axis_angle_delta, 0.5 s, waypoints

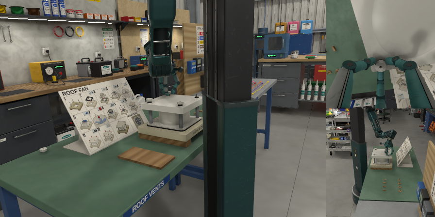R 16 -453 990, 1 0 -100, 99 16 1, 29, tips 0 -22 152, 19 11 152, -21 12 152. Base. Camera 190 777 1233, -11 -96 -26, -99 13 -6

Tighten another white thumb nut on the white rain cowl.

position: -0.1 0.0 0.0; rotation: 0.00 0.00 1.00 53.5; gripper: 3.6; thumb: 0.0 -0.4 0.1; index: 0.2 0.2 0.0; middle: -0.1 0.1 0.0
base: 0.0 0.0 0.0
